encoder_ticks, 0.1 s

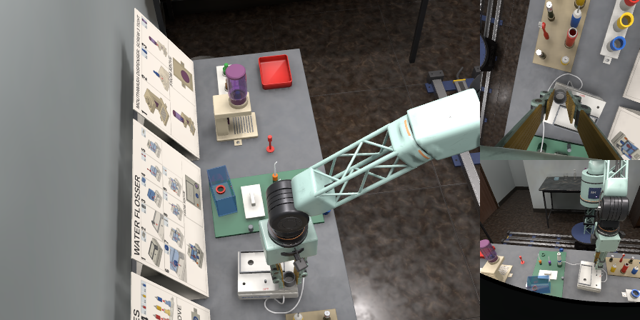R joints 2 65 65 0 51 -98, 1026 -28 83, -1 0 -100, 99 11 -1, 32. Torso joints 216. Camera 1123 667 1546, -1 -59 -81, -99 9 -6
2066,2783,2782,2047,2633,935,32,216

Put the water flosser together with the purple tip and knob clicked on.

2068,2780,2794,2047,2624,934,0,216
